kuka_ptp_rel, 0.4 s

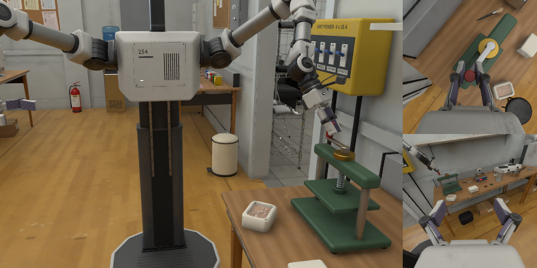R joints 125 43 79 62 -79 48, 633 -364 387, 39 92 -7, 91 -40 -9, 96. L joints 144 40 113 -120 -35 112, 579 506 289, 49 35 -80, 58 -81 0, 21. Torso joints 772. Camera 1516 -61 594, -94 15 -30, 16 99 0

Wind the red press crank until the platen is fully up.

R: PTP_REL {A1 -0.46, A2 -0.30, A3 -0.47, A4 0.42, A5 -0.07, A6 0.16}
L: PTP_REL {A1 -7.52, A2 -19.46, A3 -6.78, A4 9.95, A5 9.62, A6 7.84}
L: GRIP(0.1)
